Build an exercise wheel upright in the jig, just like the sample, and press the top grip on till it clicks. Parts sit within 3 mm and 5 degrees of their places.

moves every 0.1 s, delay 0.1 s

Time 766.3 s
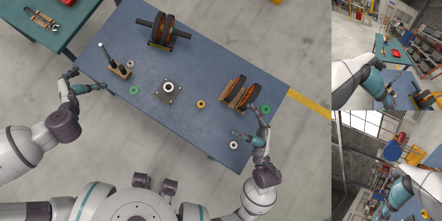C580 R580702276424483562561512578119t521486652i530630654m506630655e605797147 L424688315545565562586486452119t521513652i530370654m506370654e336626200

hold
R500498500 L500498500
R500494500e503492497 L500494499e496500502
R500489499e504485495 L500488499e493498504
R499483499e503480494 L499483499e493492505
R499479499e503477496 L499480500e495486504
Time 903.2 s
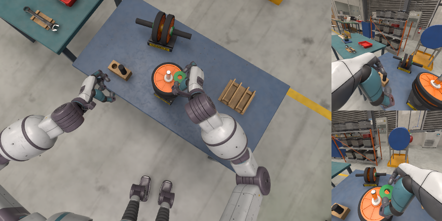C580 R516708324453583530554500584029t525524635i524592636m508556580e595725213 L441713314558579521534500406029t524476633i524408635m508446593e319688220

R494500504
R486500509
R478501514
R474502517
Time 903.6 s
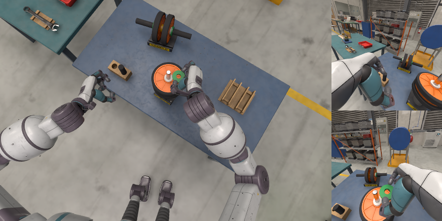C580 R514708325452583530554500584029t525524635i524592636m508556580e592726215 L441713314558579521534500406029t524476633i524408635m508446593e319688220

R476505515
R482508511501500499500
R491510505e495502503
R497509502e500501498
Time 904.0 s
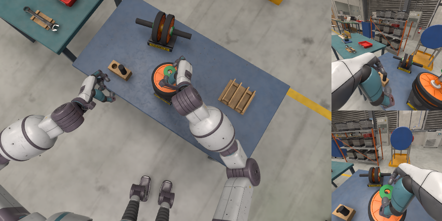C580 R504710331453583530554500584029t525524635i524592636m508556580e585727222 L441713314558579521534500406029t524476633i524408635m508446593e319688220

R500509500
R500507500
R500506500
hold
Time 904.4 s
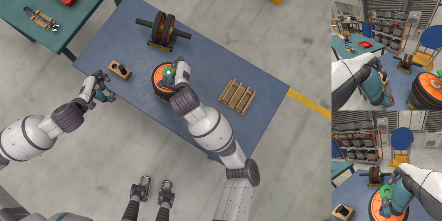C580 R504713332453583531554499584029t525524635i524592636m508556580e585727220 L441713314558579521534500406029t524476633i524408635m508446593e319688220

hold
hold
R500506500
R500513500
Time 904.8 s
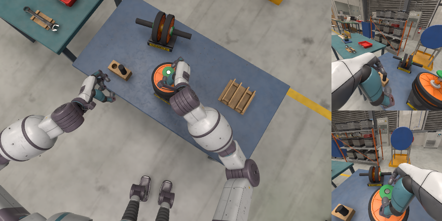C580 R503714332453583531554499584029t525524635i524592636m508556580e585728220 L441713314558579521534500406029t524476633i524408635m508446593e319688220

R500523500
R501526500
R501526500
R501520500e501505492
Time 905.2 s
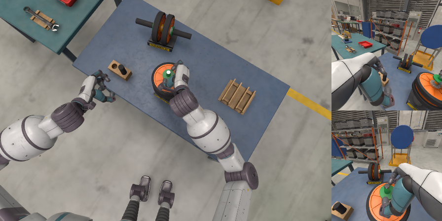C580 R504723332453583531554499584029t525524635i524592636m508556580e584731216 L441713314558579521534500406029t524476633i524408635m508446593e319688220

R500515500500501500500
R500512499
R499507499
R500502500
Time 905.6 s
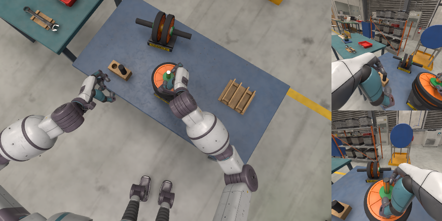C580 R504729332453583531554499584029t525524635i524592636m508556580e584733213 L441713314558579521534500406029t524476633i524408635m508446593e319688220

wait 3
Lt500502504i500496505m500500504
Lt500510514i500486515m499499522
Lt502524519i502472518m498476548
Lt501531514i504469511m497440554
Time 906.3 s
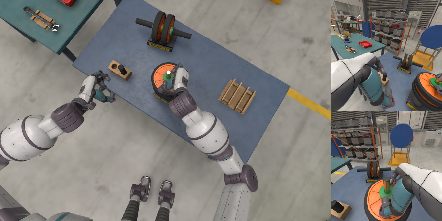C580 R504729332453583531554499584029t525524635i524592636m508556580e584733213 L441713314558579521534500406035t524479639i524402642m508447600e319688220

Lt498527505i506482504m498428538
Lt496515500m499447514
Li502498500m500475501
hold
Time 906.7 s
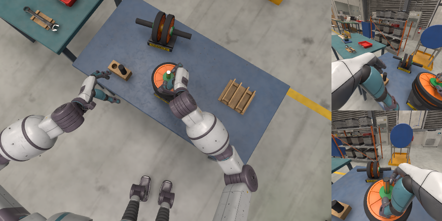C580 R504729332453583531554499584029t525524635i524592636m508556580e584733213 L441713314558579521534500406117t523512652i529372654m505377656e319688220

hold
Rt500509498i501492498m500500499 L499506504501498499500t499493501i500503500m500502499
Rt500501500i500499500m500500499 L498514508502495498500t500489502i500506501m500506500
Rt500499501i500500501m500500501 L496525514503491497500t500487501i500508500m500509500
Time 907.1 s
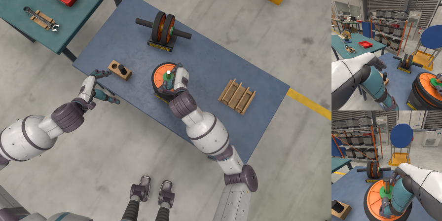C580 R504729332453583531554499584029t525524635i524592636m508556579e584733213 L441714315558578522535500406119t522512652i530373655m505371655e319689220

Rt499499502i500501502m500500501 L494533519504487496500t500488500i500506498m500511500e512531495
Ri500502503 L493540523504485495500t500490500i500503498m500511500e517540494
R501500500t498498504i499503505m500500502 L493542525505483494500t499490500i500504499m500511500e522548492
R506499496t497493509i498503507m500499506 L493545526505482494500t500490500i500507500m500511500e528553490
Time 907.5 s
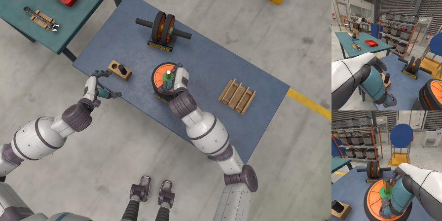C580 R504729332453583531554499584031t524523637i524593639m508556580e584733213 L439725323558574534549502413092t522496653i530384655m506383654e324700218

R513494492t500493509i498506508m500498509 L494544526506482494500t500489500i500510500m500511500e532553489
R522489485500499500500t498496505m500499509 L494545526506482494500t500490500i500511500m500511500e535552489
R529486480499499500500t498500501m500500506 L494546525506482494500t500491500i500511500m500511500e538551489
R534476478m500501504 L495541524506483495500t500492500i500511500m500511500e538545491
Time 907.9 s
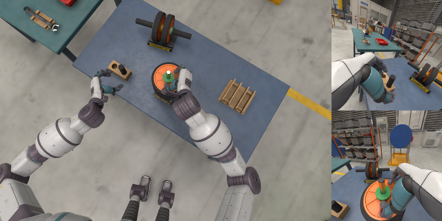C580 R508727329453583531554499584040t522516646i522600648m508554589e588733210 L436743334554566552569501427069t521484653i530394655m506397654e336721214

R536471477t501499500 L496535521505485496500t500499500i500510500m500505500e536537493
R539474473500502501500 L497526515504489497500t500499500i500505500m500504500
R542482470500503502500m500500501 L497517510503492498500t500502500i501500500m500501500
R544491467501504502500e535490458 L498509505t500494499i500503499m500503499
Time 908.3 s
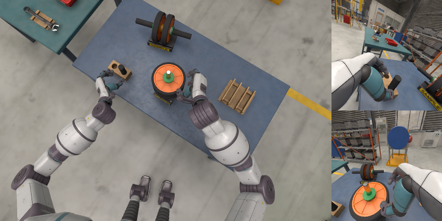C580 R523717319453583531555499584041t522517646i522600648m508555592e601728202 L433757344547559566581500442053t521479654i529406655m506406654e349735211

R545495466501504502500 Lt500499500i500502500m500501500
R546497465501504502500 Lt500498500i500501500
R544496466501504502500 Lt500491499i500505500m500503500
R541498469501504502500 Lt500499500i500501500m500500501
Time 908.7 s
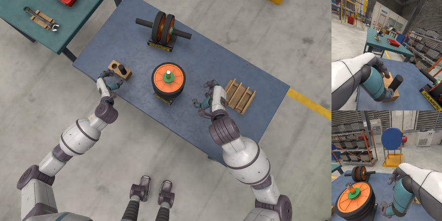C580 R544714304453580536560499580041t522516646i522600648m508555593e618722177 L433759345545557568583500445049t521476653i530408654m506408654e351738211

R535498474500504502500e524480455 Lt500501500m500499500
R526498481500503501500 Li500498500
R517498488
R507501494
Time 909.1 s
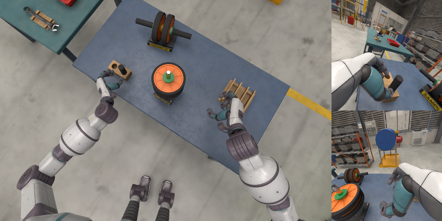C580 R556712295453579539564500577041t522516646i522600648m508555593e624716165 L433759345545557568583500445047t521475653i530409654m506408654e352738211

R502500499500500500500
hold
hold
L503501505
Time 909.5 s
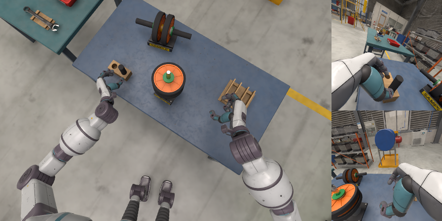C580 R558713294453579539564500577041t522516646i522600648m508555593e625715162 L433759345545558568583500445048t521476653i530408654m506407654e352738211

L507503510
L510505516
L512506519e515506515
L511508518e515505514
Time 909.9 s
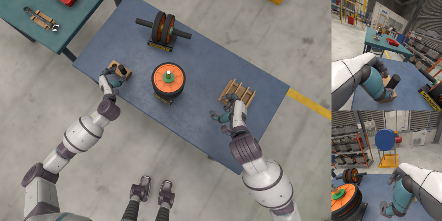C580 R558713293453579539564500577041t522516646i522600648m508555593e625715162 L436761350545558568583500445048t521476653i530408654m506407654e355739213

L509509515500500499500e514505511
L507509511e511504507
L505508507
L503505504
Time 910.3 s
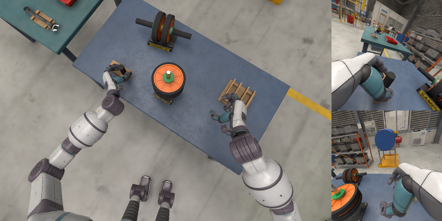C580 R558713294453579539564500577041t522516646i522600648m508555593e626715162 L439764356545557568583500445048t521476653i530408654m506407654e361741218

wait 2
Lt500498500i500501500m500501500
Lt500495500i500504500m500505500
Lt500495500
Lt500495500i500504500m500505500
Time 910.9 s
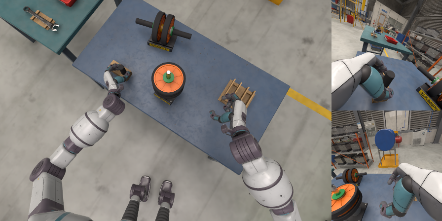C580 R558713294453579539564500577041t522516646i522600648m508555593e626715162 L440765356545557568583500445045t521474653i530410654m506409654e362742218

Lt500496500i500504500m500505500
Lt500496500i500504500m500505500
Lt500496500i500504500m500505500
Lt500496500i500504500m500505500
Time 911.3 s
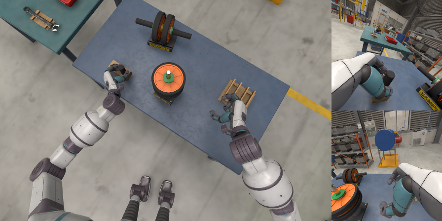C580 R558713294453579539564500577041t522516646i522600648m508555593e626715162 L440765356545557568583500445033t522469653i530415654m506415654e362742218

Lt500496500i500504500m501500500
Lt500501500i500504500m500499500
Lt500499500i500499500m500501500
Lt501488497i500506498m500506498
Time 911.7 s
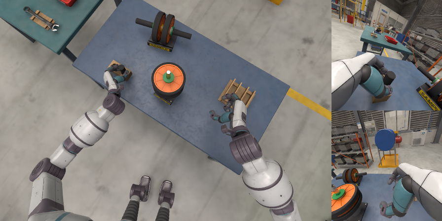C580 R558713294453579539564500577041t522516646i522600648m508555593e626715162 L440765356545557568583500445029t522467654i530418655m506417655e362742218

Lt502476493i500513496m500509497
Lt503470490i500519494m500511496
L500500500
Li499518494m501511496
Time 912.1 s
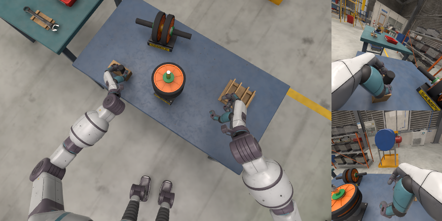C580 R558713294453579539564500577041t522516646i522600648m508555593e626715162 L440765356545557568583500445023t522463653i530420654m506419654e362742218

hold
Li499518494
hold
hold
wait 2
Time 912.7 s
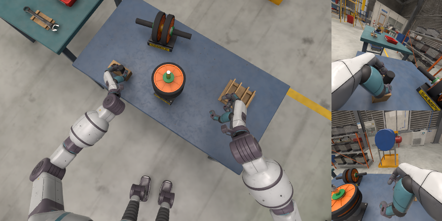C580 R558713294453579539564500577041t522516646i522600648m508555593e626715162 L440765356545557568583500445022t522462652i530420654m506419654e362742218

L500501500
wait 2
L500492500
L500484500
L500475501
L500472500e495492508
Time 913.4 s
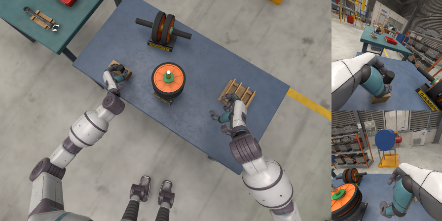C580 R558713294453579539564500577041t522516646i522600648m508555593e626715162 L440762356545557568583500445022t522462652i530420654m506419654e361741219

L501464500e493489511
L505458498500501500500e494488513
L512458494499504500500e495490512
L520460489499506500500e496491512
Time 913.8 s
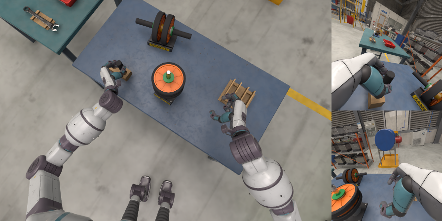C580 R558713294453579539564500577041t522516646i522600648m508555593e625715162 L440748356546557568583500445022t522462652i530420654m506419654e359738223

L525464486500508500500e498492512
L528465485500509500500e499492512
L528466485500509500500e501492513
L528466485499509500500e502492514
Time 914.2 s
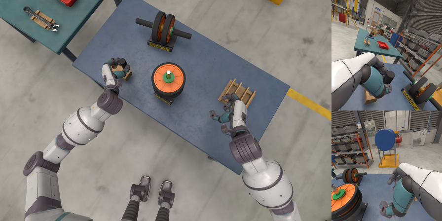C580 R558713294453579539564500577041t522516646i522600648m508555593e626715162 L450733350552557563577500437022t522462652i530420654m506419654e358735227

L528467485499509500500e503492515
L529467485500509500500e505492516
L529466484500509500500e506492517
L529466484499509500500e508492518
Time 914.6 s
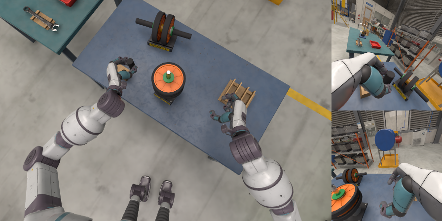C580 R558713294453579539564500577041t522516646i522600648m508555593e625715162 L463718343560558555568500427022t522462652i530420654m506419654e361731235

L529466485499509500500e509492520
L529467485500510500500
L529467485500510500500
L528466485499509500500
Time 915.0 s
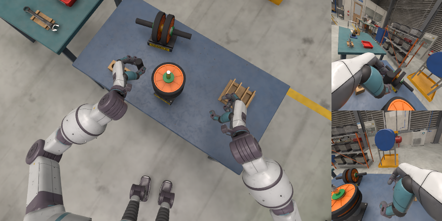C580 R558713294453579539564500577041t522516646i522600648m508555593e625715162 L474706337565558548559500420022t522462652i530421654m506419654e364729241

L527467485499508500500e515489523
L526470486500508500500
L520476490500507500500
L513485493499505500500
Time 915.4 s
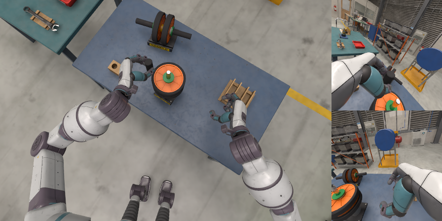C580 R558713294453579539564500577041t522516646i522600648m508555593e625715162 L485692330570559540550500413022t522462652i530420654m506419654e370725250

L506492496
hold
hold
hold
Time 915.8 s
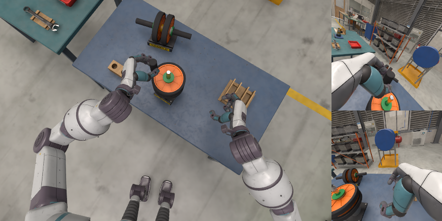C580 R558713294453579539564500577041t522516646i522600648m508555593e625715162 L489689328572559537546499411022t522462652i530421654m506419654e373724253

L508500501
L517501503501500500500
L527503504e523503511
L531504505502500501500
L529506504
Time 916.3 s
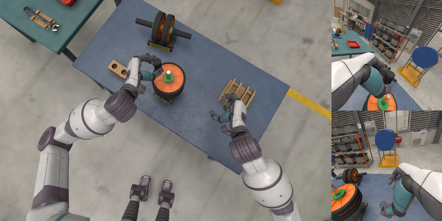C580 R558713293453579539564500577041t522516646i522600648m508555593e625715162 L495689329572559537546500411022t522462652i530421654m506419654e378725255

L523508503
L513510501
L504511500
L500510500
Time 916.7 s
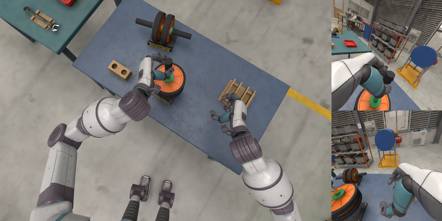C580 R558713294453579539564500577041t522516646i522600648m508555593e626715162 L504692331571559538546502411022t522462652i530420654m506419654e387727258

L499508500
hold
hold
hold
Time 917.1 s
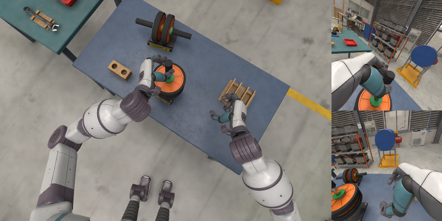C580 R558713294453579539564500577041t522516646i522600648m508555593e626715162 L504695330572559538546501411024t522463653i530420654m506419654e386729256

L500500500
L500501500
L500508500e496501497
L500516500e494504493
L500523500e493508489
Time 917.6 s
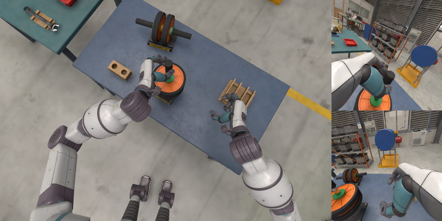C580 R558713294453579539564500577041t522516646i522600648m508555593e626715162 L504696330572559538546501411024t522464653i530420654m506419654e386729255

L500526500501500500500e494510487
L500523500e495508488
L500518500e496506491
L500512500
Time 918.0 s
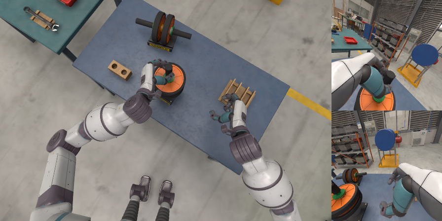C580 R558713294453579539564500577041t522516646i522600648m508555593e626715162 L504706331571559538546502411024t522464653i530420654m506419654e383732251

L500511500
L500508500
L500511500
L501513501
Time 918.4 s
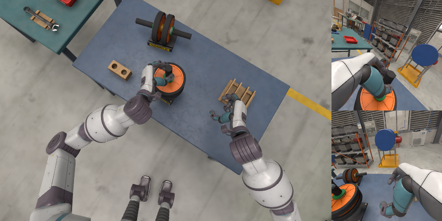C580 R558712293453579539564500577041t522516646i522600648m508555593e625715162 L504709330572558539546503411024t523464653i530420654m506419654e382733249

L502514501
L502514501
hold
hold
